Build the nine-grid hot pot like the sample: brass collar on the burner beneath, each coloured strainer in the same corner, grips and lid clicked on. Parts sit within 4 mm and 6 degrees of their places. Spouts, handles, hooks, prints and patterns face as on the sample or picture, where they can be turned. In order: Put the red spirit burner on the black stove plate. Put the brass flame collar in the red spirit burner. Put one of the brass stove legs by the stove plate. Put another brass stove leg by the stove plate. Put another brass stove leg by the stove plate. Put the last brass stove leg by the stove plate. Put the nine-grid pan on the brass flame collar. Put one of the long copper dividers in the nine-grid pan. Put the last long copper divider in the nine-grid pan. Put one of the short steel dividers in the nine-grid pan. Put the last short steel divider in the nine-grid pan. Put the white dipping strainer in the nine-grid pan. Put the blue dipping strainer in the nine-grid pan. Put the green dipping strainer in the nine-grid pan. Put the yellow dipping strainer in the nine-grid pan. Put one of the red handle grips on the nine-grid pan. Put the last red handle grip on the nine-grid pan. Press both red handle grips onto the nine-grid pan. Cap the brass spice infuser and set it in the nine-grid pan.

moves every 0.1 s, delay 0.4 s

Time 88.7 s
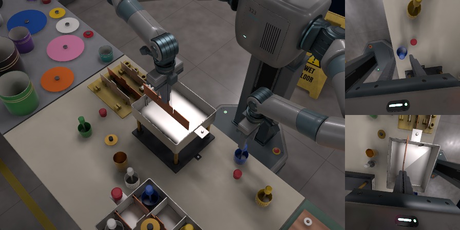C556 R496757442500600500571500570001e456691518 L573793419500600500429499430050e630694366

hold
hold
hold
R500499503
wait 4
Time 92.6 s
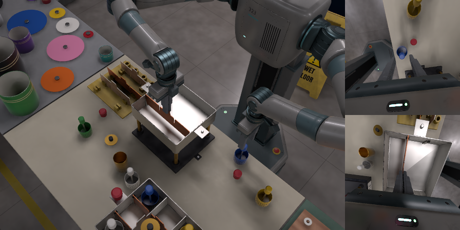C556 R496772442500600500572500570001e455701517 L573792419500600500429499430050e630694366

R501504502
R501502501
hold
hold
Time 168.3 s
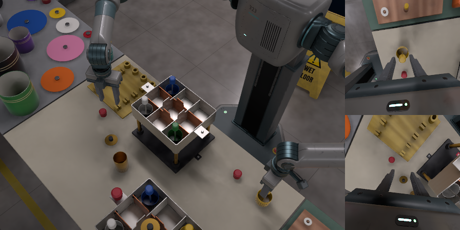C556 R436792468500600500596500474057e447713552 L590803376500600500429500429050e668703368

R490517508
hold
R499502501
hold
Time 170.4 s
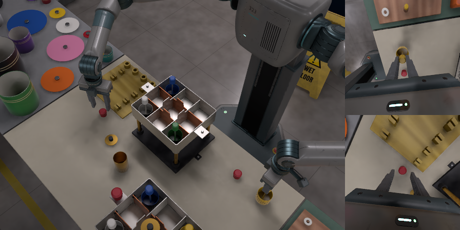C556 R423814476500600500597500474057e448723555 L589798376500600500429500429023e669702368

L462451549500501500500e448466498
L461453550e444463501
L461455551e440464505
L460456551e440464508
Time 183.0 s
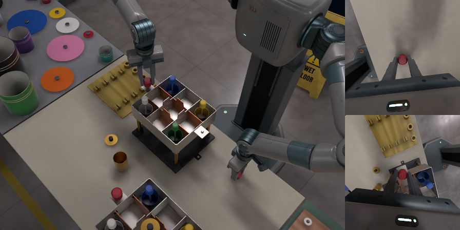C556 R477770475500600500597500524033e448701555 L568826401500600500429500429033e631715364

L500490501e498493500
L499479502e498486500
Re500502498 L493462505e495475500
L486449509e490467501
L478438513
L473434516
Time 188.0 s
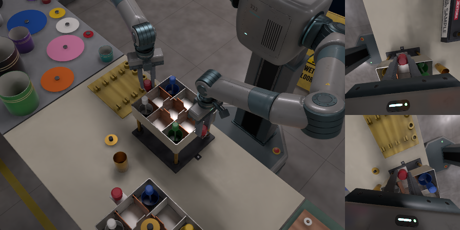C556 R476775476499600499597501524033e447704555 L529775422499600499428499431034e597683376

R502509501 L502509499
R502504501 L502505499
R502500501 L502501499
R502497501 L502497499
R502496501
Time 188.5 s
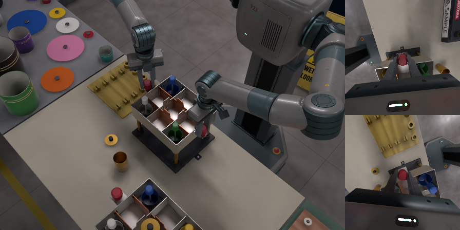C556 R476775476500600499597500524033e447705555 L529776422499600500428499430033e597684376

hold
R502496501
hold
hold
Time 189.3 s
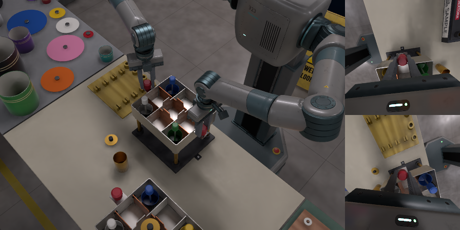C556 R476775476500600500597500524033e447704556 L529775421500600500428500430033e597684376

hold
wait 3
R501498501500500500512 L502500500500500500512
hold
hold
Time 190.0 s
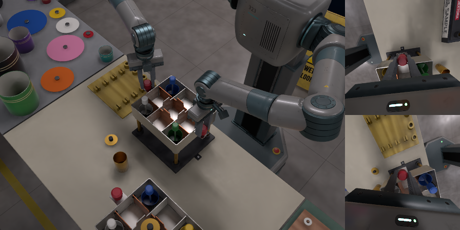C556 R476775476500600499597500524033e447704556 L529775421500600500428500430033e597683376

hold
R501497500 L501497500
R502489500 L501489501
R502481500501500500500 L501481501
R502476501 L501476501
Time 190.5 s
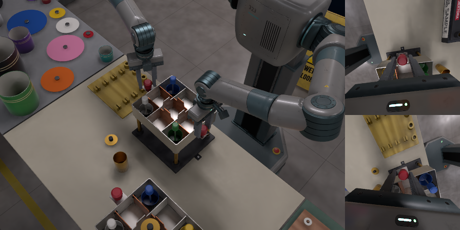C556 R476775476500600499597500524045e447704556 L530775421500600500428500430045e597683376

R501477501 L502477500
R501484501 L502484500
R501491500
L501496500
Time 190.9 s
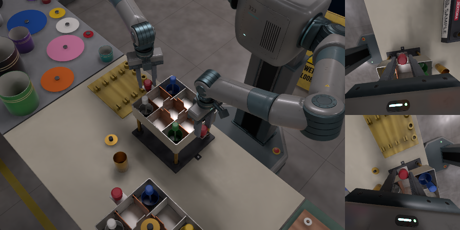C556 R476773476500600500597500524045e448703556 L530773421500600500428500430045e598682376

hold
hold
R501499501500500500460 L501499501500500500460
R501499501500500500460 L501499501500500500460
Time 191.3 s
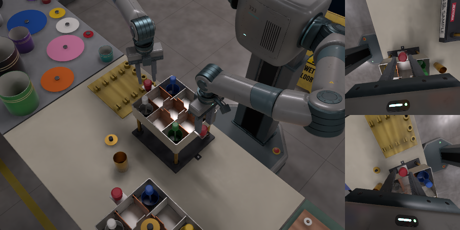C556 R476767476500600500597500524045e448700556 L530767421500600500428500430045e599679376

R501499501500500500460 L501499501500500500467
R501499500500500500489
R502501500 L502501500
R502505500 L502505500
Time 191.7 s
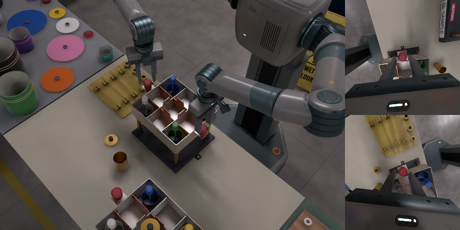C556 R476767476500600500597500524042e448700556 L530767421500600500428500430033e599679376

R502510500 L502510500
R501514500 L501514500
R501515500 L501516500
R501518500 L501519500
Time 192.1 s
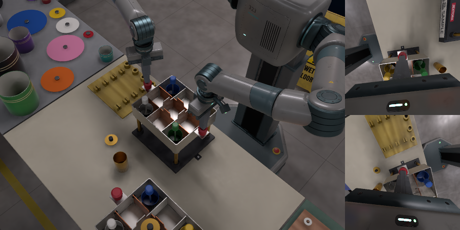C556 R476767476500600500597500524000e448700556 L530767421500600500428500430000e599679376

R501521500 L501522500
L501523500
hold
hold
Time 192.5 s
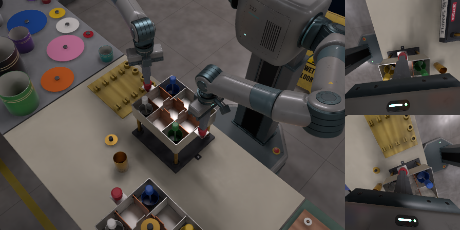C556 R476769476500600500597500524000e448702555 L530769421500600500428500430000e598680376

hold
R502522501 L501522500
hold
R502519501 L501520500
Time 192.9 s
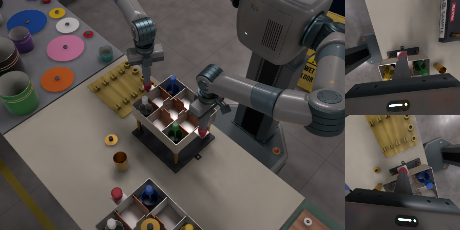C556 R476769476499600500597501524000e448702555 L530769421499600499428499430000e598681376

R502511500 L501512500500500499500
R500500499500500499500 L503501499500500500500e504495500
R494485494e501490498 L506485496
R485472487e502482493 L513471490
R471468475 L527462478
R460474465 L540463467
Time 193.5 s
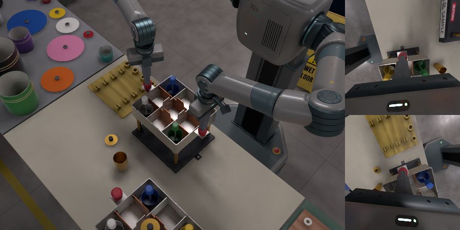C556 R476769476499600500597501524000e448702555 L530769421500600499428499430000e598681376

R452491458 L547474459500500500500
R448508455500499501540 L545485458501500499540
R448527457500499500540 L536492465501500499540
R453542461500499501540 L526496475500500499540
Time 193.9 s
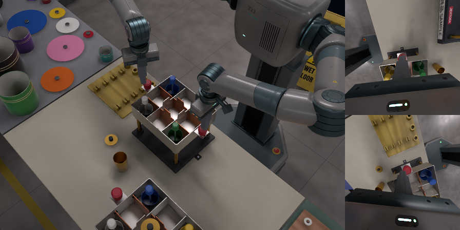C556 R472764472500600500597500524000e448699554 L532763418500600499428499430000e604677375

R460555468500500501512 L515498487500500499513
R467563474 L508499495
R472569479499500501500e504533473
R476572481e506536475 L502500500e499498501
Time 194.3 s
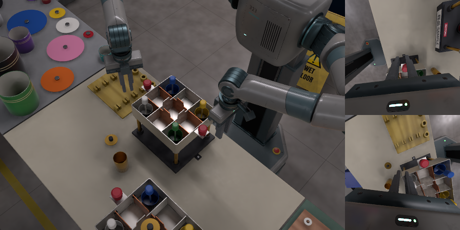C556 R457763459501600500597499525031e449699544 L545757406499600500428500430037e622676371

R479574483
R481572485
R484570487
R487561490
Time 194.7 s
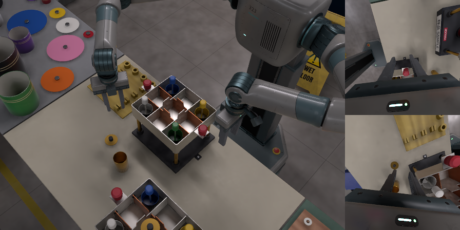C556 R445781449501600501597499525043e450708534 L549756403500600500428500430050e627677370

R491545493
R494529496
R497515498
hold
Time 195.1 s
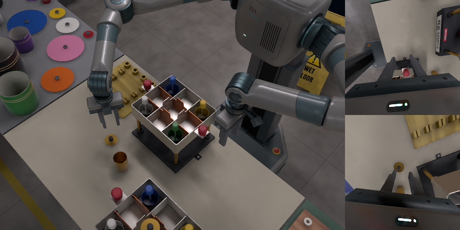C556 R439803444501600501597499525043e452720527 L549756403500600500428500430050e627676370

hold
hold
hold
hold
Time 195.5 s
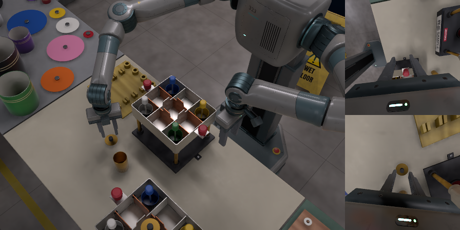C556 R436815442501600500597499525043e454726523 L549756403500600500428500430050e627676370

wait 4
R500507501500499500500
R500516501
R500523501
R501525501
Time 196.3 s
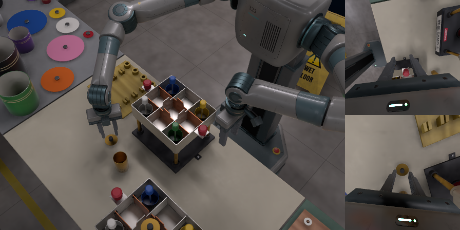C556 R436815442500600500597500525043e454727523 L549756403500600500428500430050e627676370

R501521501 L500499501
R501514501
R500507501
hold
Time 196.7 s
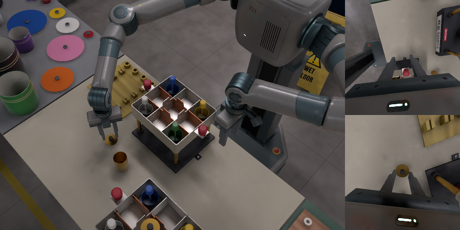C556 R436820442500600500597500526043e454729522 L549756403500600500428500430050e627676370

hold
R501500501500500500465
L501500501
hold
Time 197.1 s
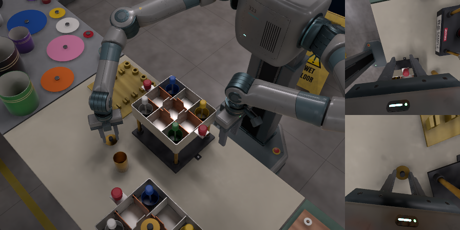C556 R436825442500600500597500526043e455732522 L549756403500600500428500430050e626676370

hold
hold
hold
R501490500
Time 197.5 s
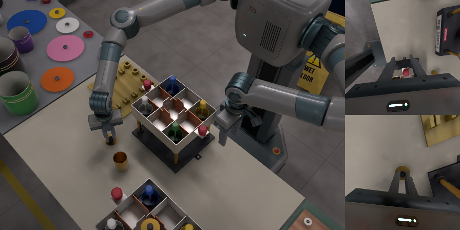C556 R436825442500600500597500526016e455732521 L549756403500600500428500430050e626676370

R502479498
R506463490
R511452480
R516445467
R522446457
R526454448
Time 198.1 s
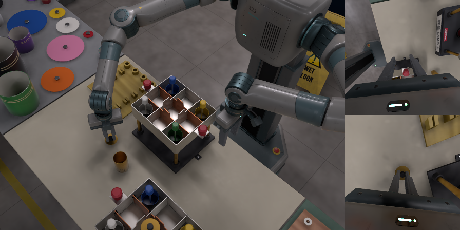C556 R436822442500600500597500526016e455731522 L549756403500600500428500430050e626676370

R528465442
R528480443
R525491450
R518499464
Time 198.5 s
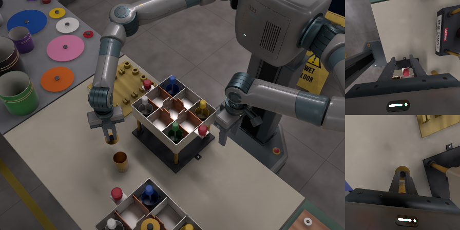C556 R441807432501600500597499526016e456724516 L549756403500600500428500430050e626676370

R511501479
R506501490
hold
R501499500
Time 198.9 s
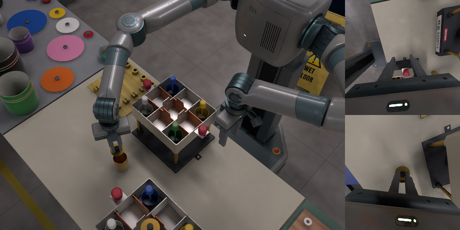C556 R449800414501600501597499526016e464720499 L549757402500600500428500430050e626676370

hold
hold
hold
hold
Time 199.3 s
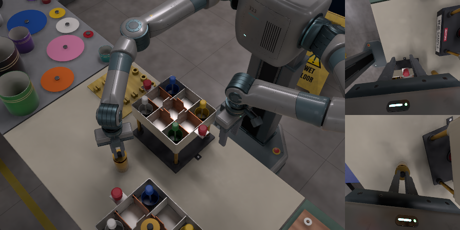C556 R451801410500600500597499526016e468721493 L549756403500600500428500430050e626676370

R500499503
hold
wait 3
R501503502
R501508502
